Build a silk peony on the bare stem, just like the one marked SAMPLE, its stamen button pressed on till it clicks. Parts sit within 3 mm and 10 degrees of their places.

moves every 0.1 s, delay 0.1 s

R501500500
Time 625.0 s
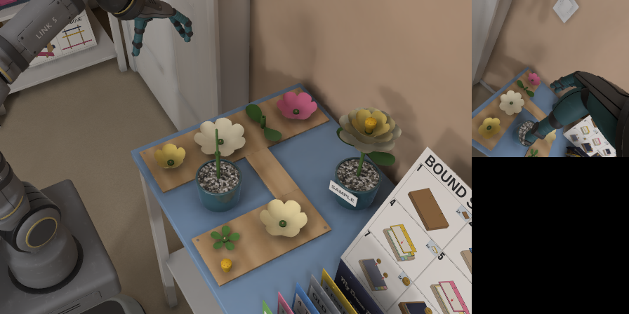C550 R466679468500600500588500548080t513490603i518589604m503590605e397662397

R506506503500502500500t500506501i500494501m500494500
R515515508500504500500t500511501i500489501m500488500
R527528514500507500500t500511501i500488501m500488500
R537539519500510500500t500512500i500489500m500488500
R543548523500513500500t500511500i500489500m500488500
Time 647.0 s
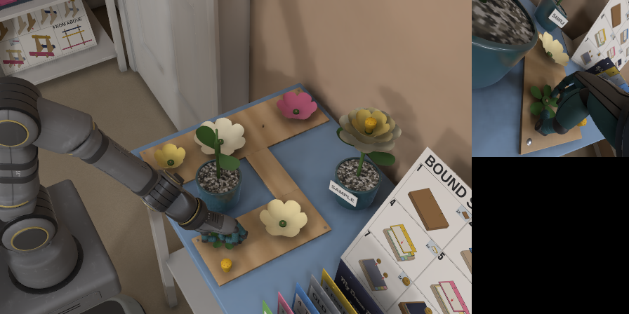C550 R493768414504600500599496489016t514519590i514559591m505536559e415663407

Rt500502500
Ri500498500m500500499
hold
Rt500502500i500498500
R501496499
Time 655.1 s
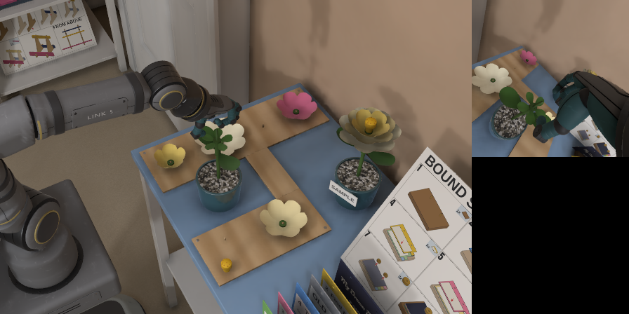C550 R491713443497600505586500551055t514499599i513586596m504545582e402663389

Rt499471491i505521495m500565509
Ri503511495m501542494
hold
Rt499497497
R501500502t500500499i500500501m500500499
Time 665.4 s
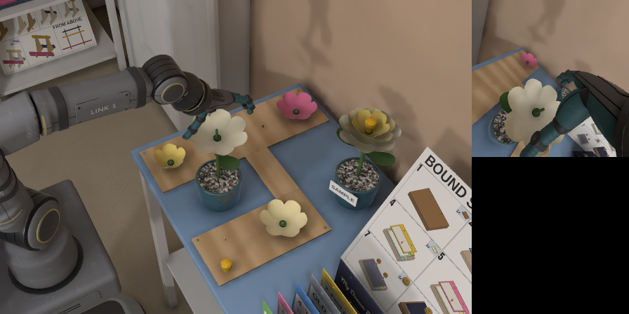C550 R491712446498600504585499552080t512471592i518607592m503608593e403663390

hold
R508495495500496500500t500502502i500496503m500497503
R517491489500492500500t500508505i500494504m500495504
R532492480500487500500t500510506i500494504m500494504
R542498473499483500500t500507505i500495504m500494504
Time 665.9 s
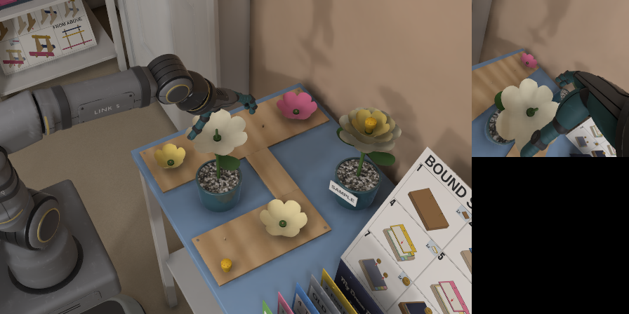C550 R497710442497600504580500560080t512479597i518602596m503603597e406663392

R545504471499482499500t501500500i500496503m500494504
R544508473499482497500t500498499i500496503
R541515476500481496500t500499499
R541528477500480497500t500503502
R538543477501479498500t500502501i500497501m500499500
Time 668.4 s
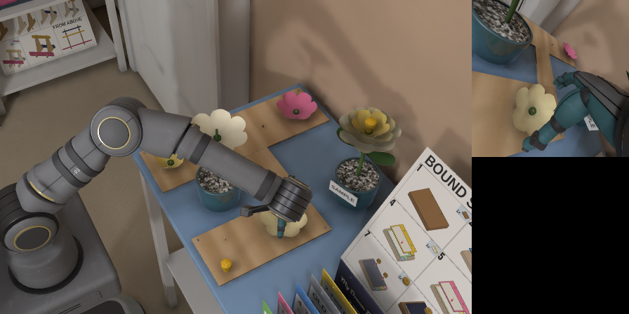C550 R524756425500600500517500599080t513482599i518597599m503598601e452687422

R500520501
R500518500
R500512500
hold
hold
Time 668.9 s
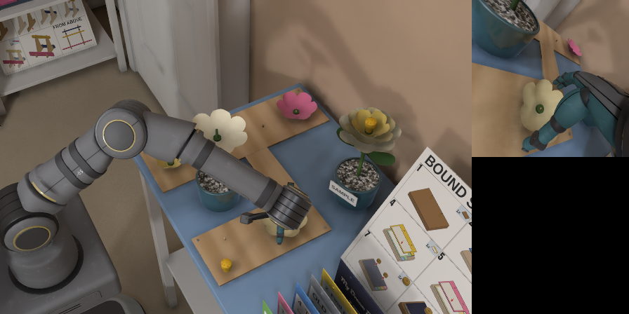C550 R524762425500600500517500599080t513482599i518597599m503598601e453689422

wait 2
Rt500505503i500497503m500494504
Rt500510505i500491506m500488505
Rt500511505i500489506
Rt500505501i500494502m500497501
Rt500501500i500499500m500500501
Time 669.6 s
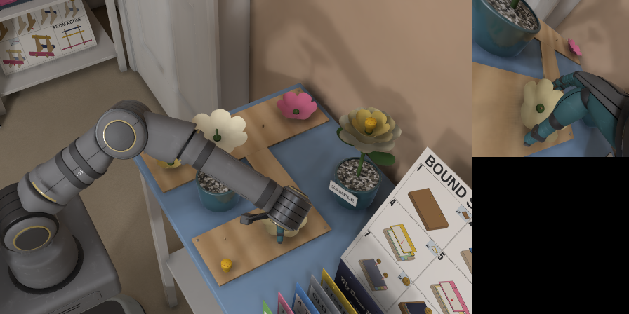C550 R524762425500600500517500599080t512490603i518590604m504588605e453689422

Ri500499500m500499500
Rt500505502i500498501m500497501
Rt500509503i500496501m500495500
hold
Ri500495501
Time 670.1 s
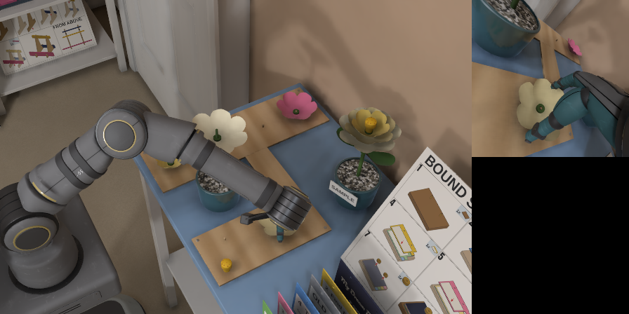C550 R524762425500600500517500599080t512492604i518586605m504585606e453689422

Rt501509502i500493502m500496500
Rt501507502i500495502m500497500
Rt501505501i500496501m500498500
Rt500503501i500497501m499500500
R500499500t500504501
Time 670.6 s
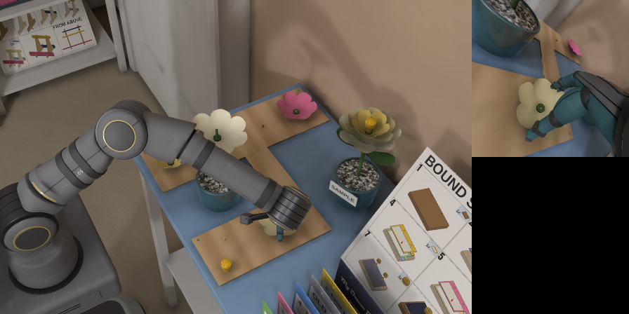C550 R524762425500600500517500599079t513492604i518585605m504583605e453689422

R500493500501501500500t500504501i500499500m500501500
R501484500501502501500t500505502i500497501m501500500
R502470499501507501500i500497501
R503456498501513502500t500504501i500499500e486484501
R502444498502519503500t500508502i500496501m500498500e480479501
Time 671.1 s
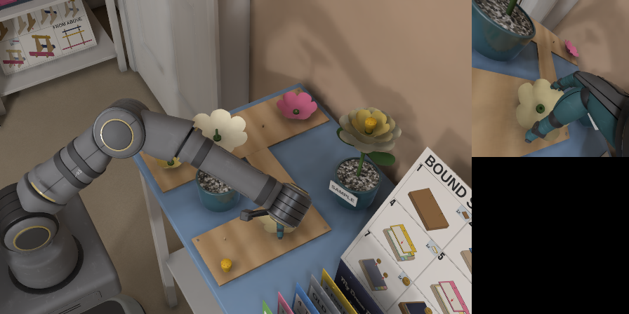C550 R524757425499600501520499598080t513491604i518585606m504584605e451686422

R501436499503522504500t500510502i499494501m500497500e477477501
R498432501503524504500t500509502i500496501m500498500
R496430502503524504500t500506502i500498501
R491430504503525504500t500504501i500499500m500501500
R487432507503524504500t500504501
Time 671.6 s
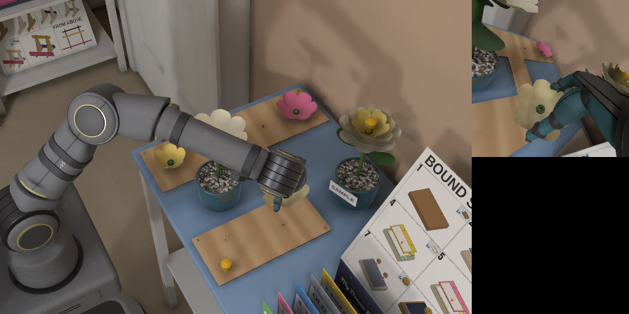C550 R524728426495600506552498585080t512492604i518585606m504583605e440676421

R480435511503525504500t500505501e457475498
R473439516503524504500i500497501m500499500e451475496
R463446521503525504500t500505501i500496501m500498500e441473485
R456456524503524505500t501504501i500497501e435472454
R454473524503522505500t501502501m500499500e443478421
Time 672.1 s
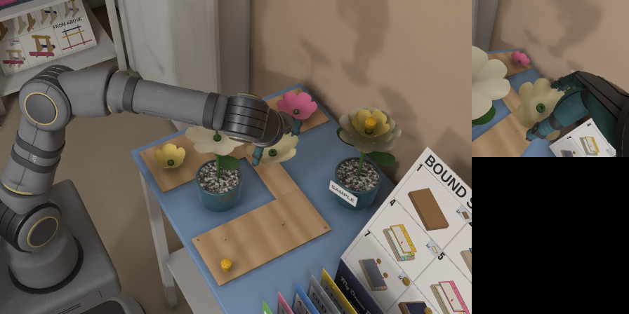C550 R512704432493599511578498562079t512493604i518585605m504583605e419665417

R457486524503519504500i499499500
R460494524502517503500t500502500
R461500524502517502500m500501500
R463507521501516501500t500501500i500499500
R473515515501512501500
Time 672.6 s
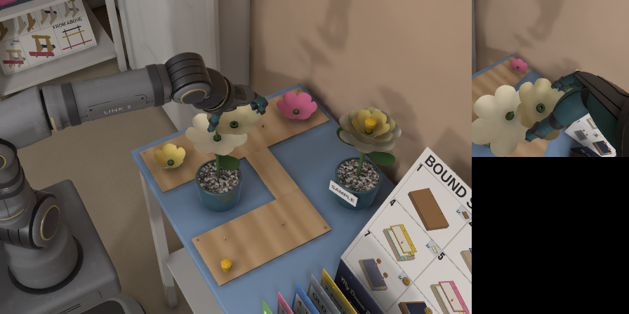C550 R496702441491598517591501543080t513492604i517586605m504584605e405663389

R485518508501507501500
R495515504
R499509501
hold
Ri500500501
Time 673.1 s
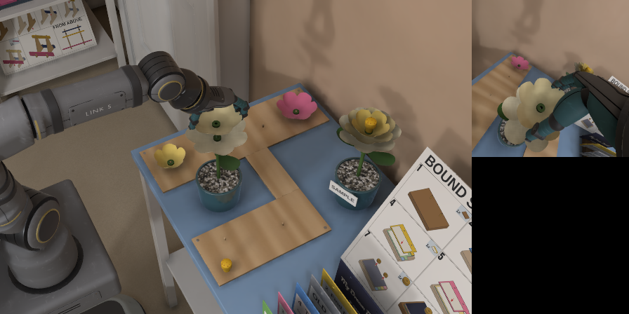C550 R491707444492598518594501535080t513492604i517586605m504584605e402664387

hold
hold
hold
hold
R502500500
hold
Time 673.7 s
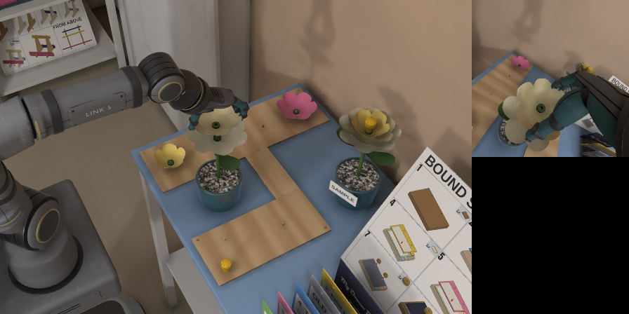C550 R491707444492598518594501535080t513492604i517586605m504584605e402664387

hold
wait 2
R500502500
R500504500501501500500
R501506500
R501508500
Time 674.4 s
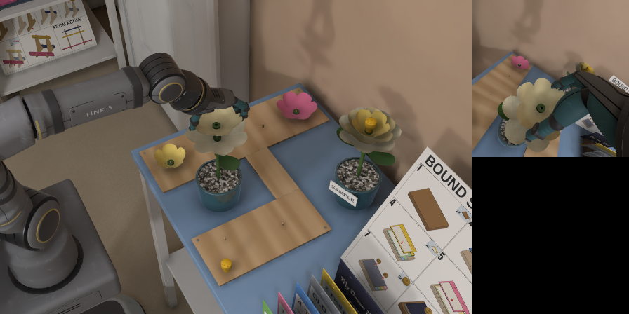C550 R491708444492598519594501534080t513492604i517586605m504584605e402664387

R501511499
R501514499
R501515500
R501513500
R500509500
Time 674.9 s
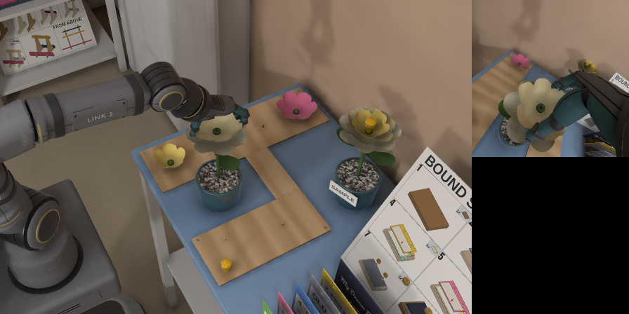C550 R491713444492598519594501534080t513492604i517586605m504584605e402664387

hold
hold
R501500500
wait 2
Rt500501500
R501499500t500501500i500501500
Rt500499500m500501500
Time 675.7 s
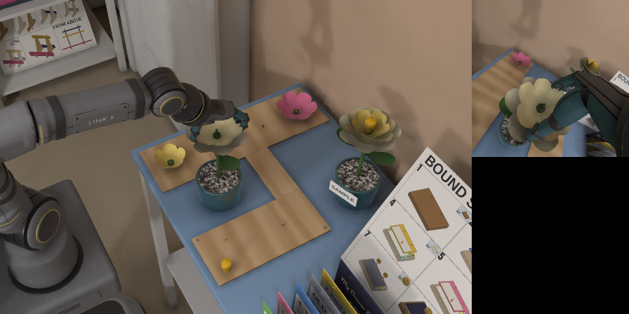C550 R491714444492598519594501534080t513492604i517587605m504585605e402664387

R501498500t500498500i500502500m500502500
Rt500497499i500502499m500503500
R500498500t500497499i500503499m500504500
R500496500t500494497i500507497m500508498
R500492500t500495498i500504498
R501486500t500497498
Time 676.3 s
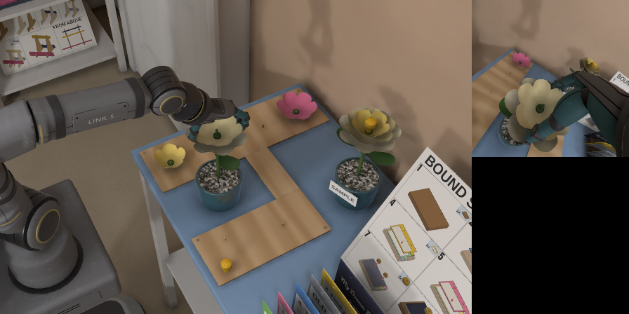C550 R491713444492598519594501534080t513487602i518592603m504591604e402664387

R501482500
R501484500
hold
hold
Rt500500501
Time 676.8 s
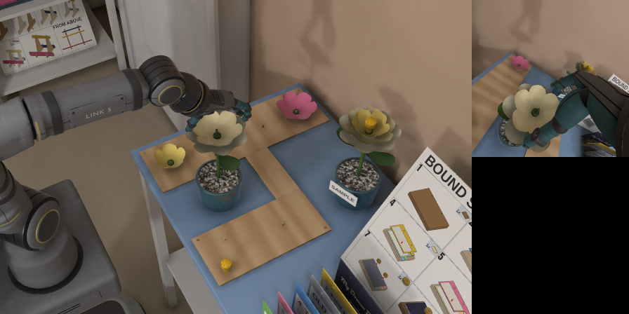C550 R491708444492598519594501534080t513485601i517590604m503594603e402664387

hold
hold
R492494507499499500500t500507503i500498501m500494502
R482488516498499499500
R469485527497499498500
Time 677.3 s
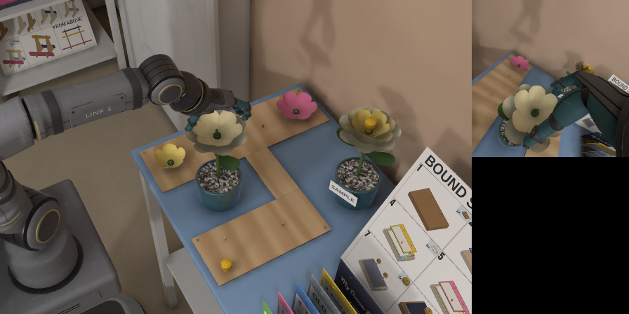C550 R489706446492598518594501535080t513489603i517588605m504590605e401664387

R460488534496499497500t500505502i500497501m500501500
R456499537496499497500t500501500i500499500m500499500
R457513536496498498500t500501500i500498500m500498500
R462530533496498498500t500499500i500501500m500498500e494501499
R467544529496498498500e497500502
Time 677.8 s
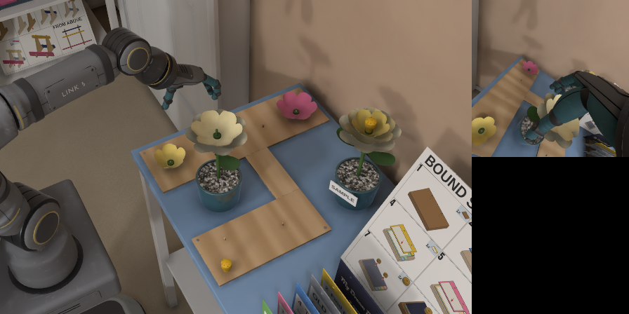C550 R474706458496599513593499536080t513492604i517586605m504588605e396664386

R473555523496498497500
R479563518496498497500
R485567513496498497500
R489570510496498498500
R493570506495499497500
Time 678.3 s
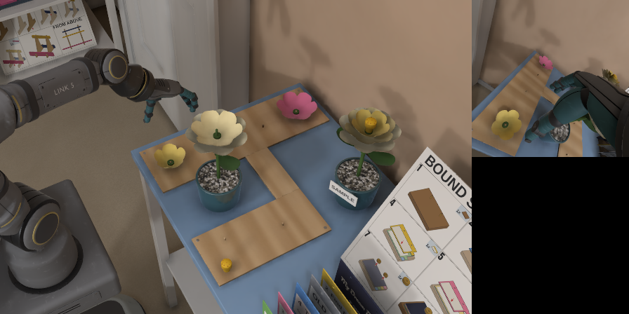C550 R465729467500600507592497538080t513491604i517587605m504587605e396663391

R495569504496499497500
R497559502496499498500
R497546501
R499528501499499500500
hold
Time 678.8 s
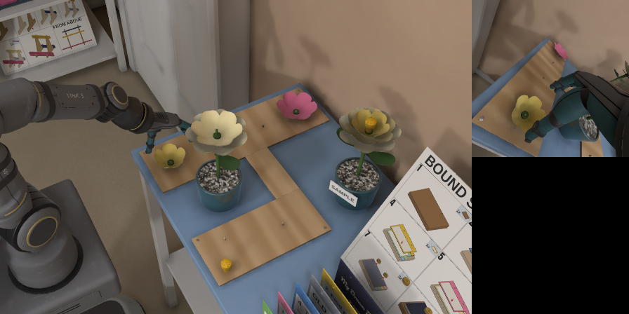C550 R463754468503600501592497540080t513491604i517587605m504587605e401662403

hold
hold
hold
R500508500
R499515500499500499500
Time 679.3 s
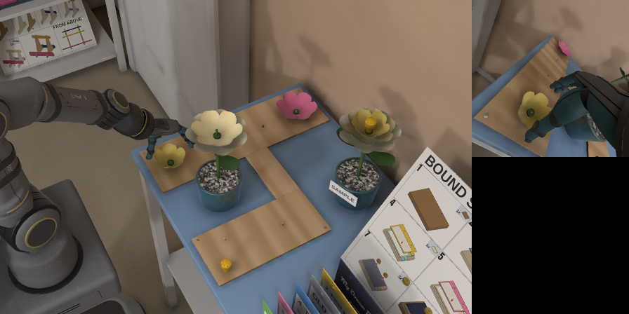C550 R463755468503600502592497540080t513491604i517587605m504587605e402662404

R499519500
R500516500
R500510500
hold
hold
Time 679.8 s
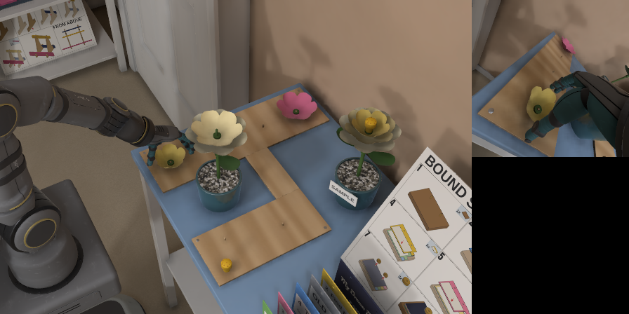C550 R462761468504600501592496540080t513491604i517587605m504587605e405662408

hold
R501500499
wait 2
R501500500
hold
Rt500505500i500494500m500494500
Rt500511500i500489500m500488500
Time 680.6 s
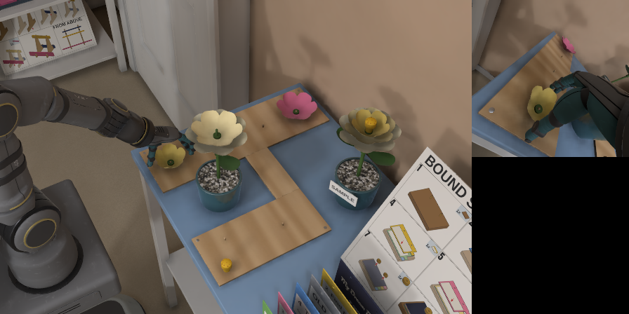C550 R462761468504600501592496540080t513492604i517585605m504586605e405662408

Rt500511501i500489500m500488500
Ri501496500m500495500
Rt500500501
Ri500497500m500499500
Rt500501500i500494500m500497500
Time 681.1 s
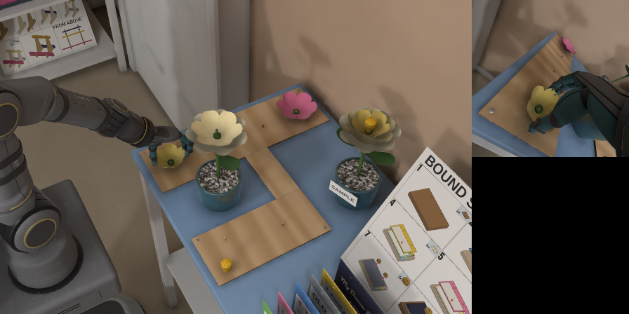C550 R462761468504600501592496540064t513500606i518576605m504576605e405662408

hold
Rt500495498i500501500m500499500
Rt500495499i500499500
Rt500501500i500498500m500498500
Rt500505501i500496500
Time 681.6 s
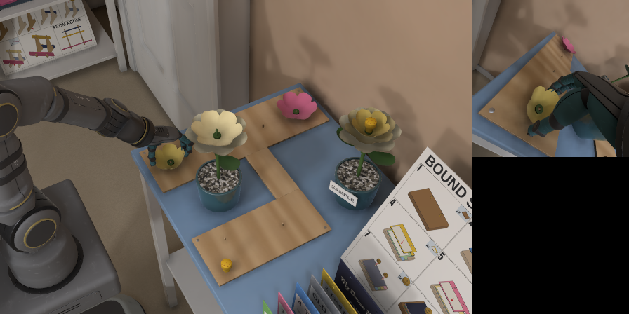C550 R462761468504600501592496540062t513498605i518572605m504574605e405662408

Rt500500499i500502500m500501500
Rt500498499i500499500m499500500
Rt500501500i500497500m500498500
Rt500505501i500498500m500498500
Rt500506501
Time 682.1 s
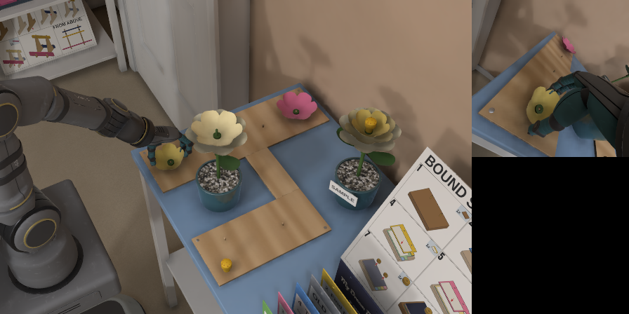C550 R462761468504600501592496540057t513500605i518569605m503572605e405662408

Rt500499500i500499500
Rt500503500i500496500m500498500
Rt500505500i500495500
hold
Rt500506501i500496500m500498500
hold
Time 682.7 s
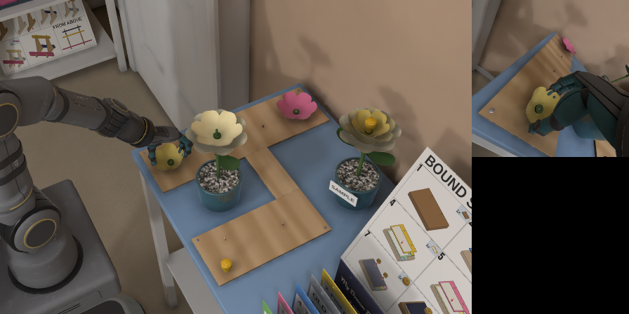C550 R462761468504600501592496540055t513501605i518567605m503570605e405662408

Rt500505500
Rt500506500
hold
R501499500t500504500
R501493500t500503500i499498500
R501485500t500502500i500499500
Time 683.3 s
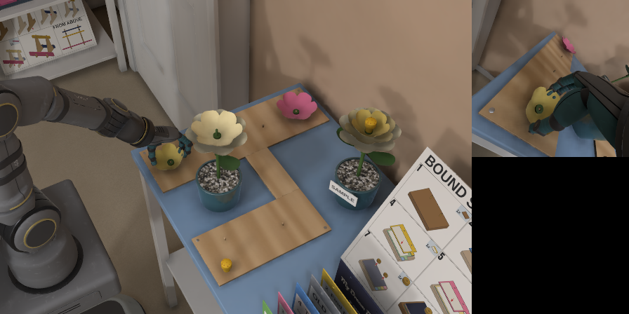C550 R463761468504600501592496540053t513502605i518566606m503570605e405662408

R502471499499500501500i500506500m500504500
R502458499498499502500t500502500i500509500m500505500
R503444498497498503500
R504436498497498504500t500501500
R505431496497497504500
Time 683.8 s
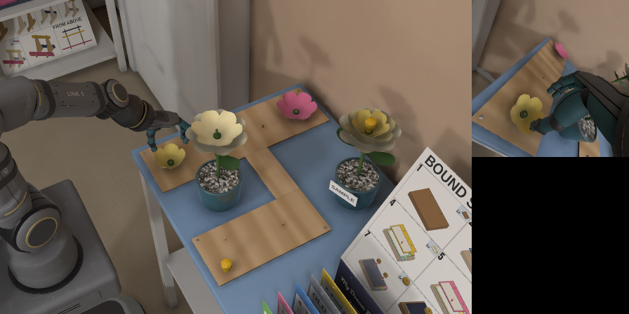C550 R464744468502600498591499541057t513504605i518574606m503574605e398662399

R508430495497497505500e496503478
R511431492496497504500e501502484
R516432489496498504500
R521434485496498504500
R526437481496498504500
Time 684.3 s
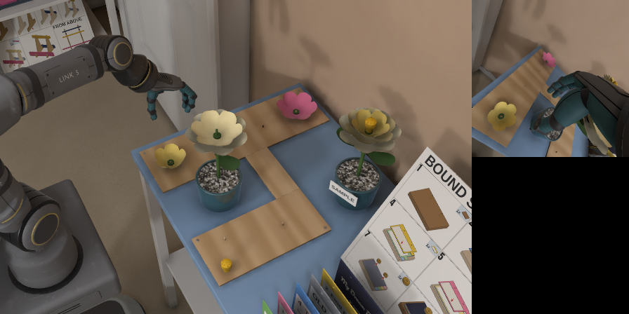C550 R469714463496600493590506544057t513504605i518574606m503574605e398663392

R533445476496498504500
R539454471496498503500
R544469468496498503500
R546483466497498503500
R542498469497498503500
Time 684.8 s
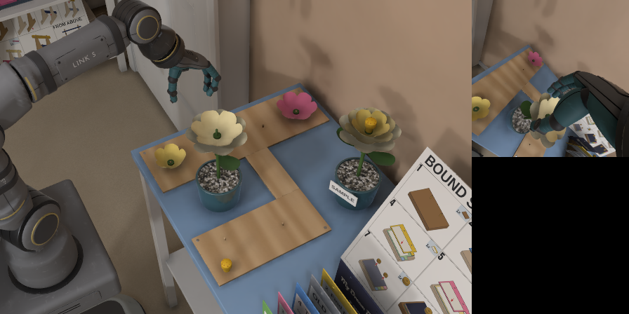C550 R484699452491599488588513546057t513504605i518574606m503574605e403662398

R535508474
R523517482
R512520491499500500500
R505516497
hold
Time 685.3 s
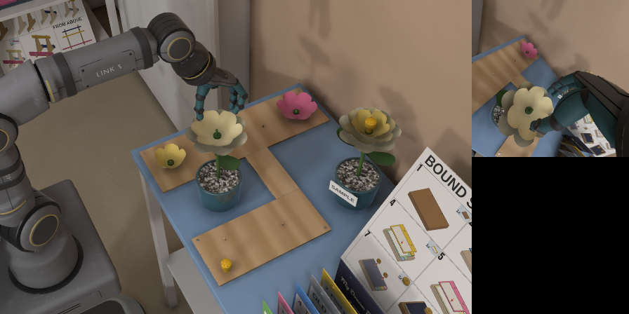C550 R492705446490599487587515547057t513504605i518574606m503574605e406662401

R501503500
hold
hold
R491495507501501499500t500496500i500504500m500504500
R480490515501503499500t500491500i500509500m500510500
R466489525502504498500t500488499i500510500m500513500
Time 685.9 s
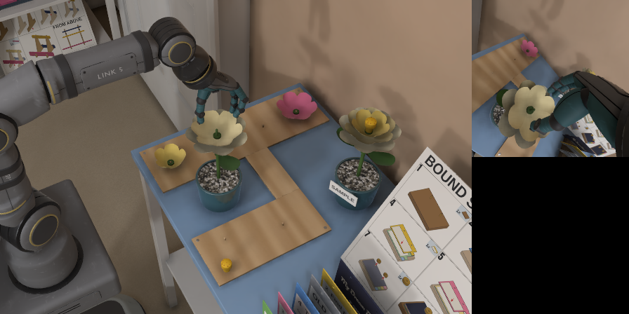C550 R489704448491599487588514546065t513500605i518578606m503578605e405662400

R458493531503505497500t500491499
R455505534503506497500i500505499
R457518533503506497500
R462535529503507497500
R467548525503507496500
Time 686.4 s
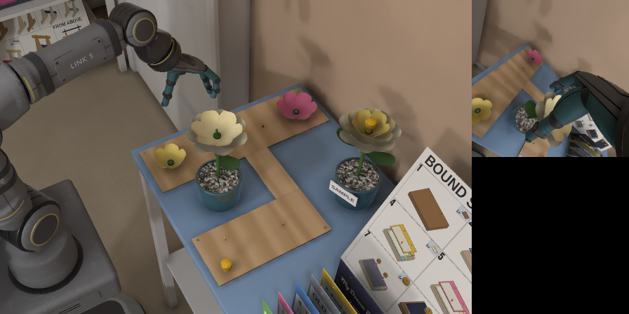C550 R473707461494599491592509539080t513491604i518587605m503588605e399662395

R473559519504507496500
R478565515504507496500
R484569510504507497500
R488570508504507497500
R493570505504507497500
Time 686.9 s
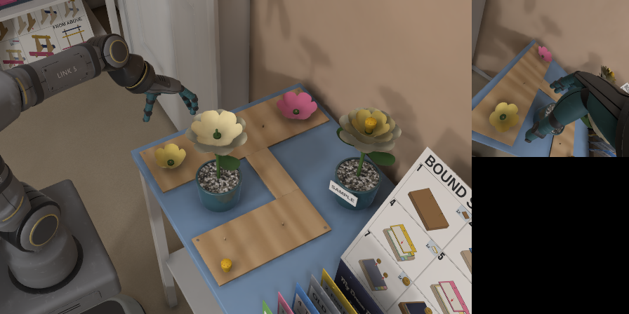C550 R464733467499600496596502530080t513491604i518588605m503588605e398662397

R495568503504507496500
R497559501503506497500
R498546501503504498500
R499528500
hold
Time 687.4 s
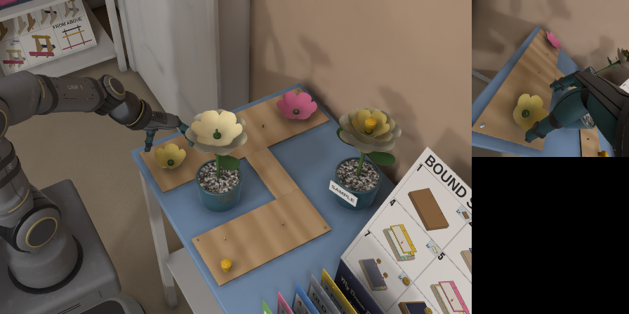C550 R463754468503600500597497523080t513491604i518588605m503588605e403662406

hold
hold
hold
R501507500500501499500
R501514500
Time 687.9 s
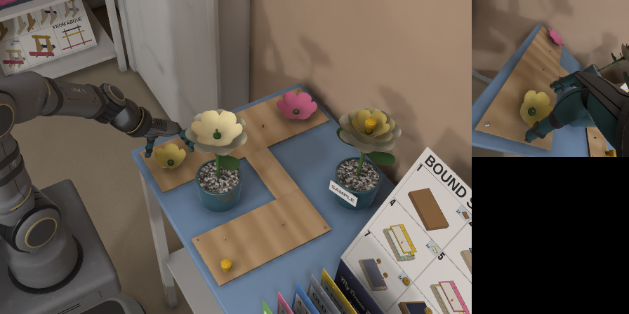C550 R463756468503600501597497522080t513491604i518588605m503588605e404662407

R501518500
R501516500
R500510500
hold
hold
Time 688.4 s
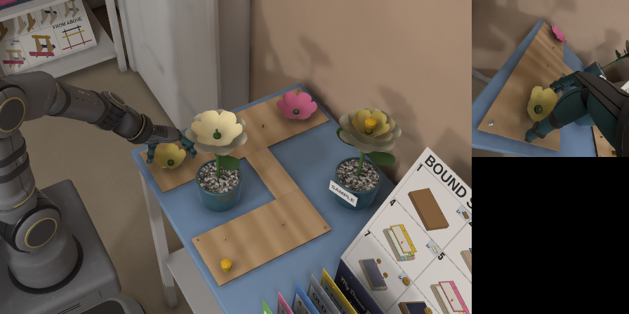C550 R463762468504600501598496521080t513491604i518588605m503588605e407662410

hold
hold
Rt500507501i500494501m500494500
Rt500513501i500489501m500489500
Ri500488500m500488500
Rt500501500i500500499m500501500
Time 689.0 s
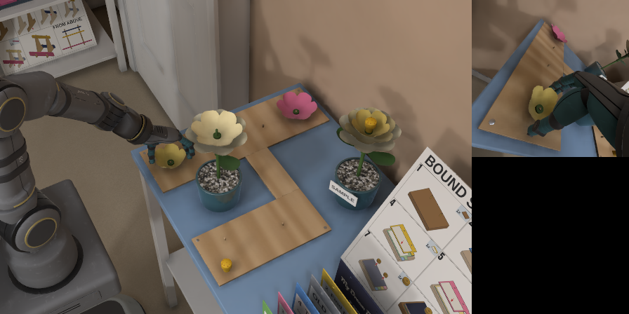C550 R462762468504600501598496522063t513502605i518577606m503578605e407662410

Rt500505500i500498500m500499500
Rt500507500i500497500m500498500
Rm500496500
Ri500496500
Rt500506500m500498500
Ri500496501m500497500
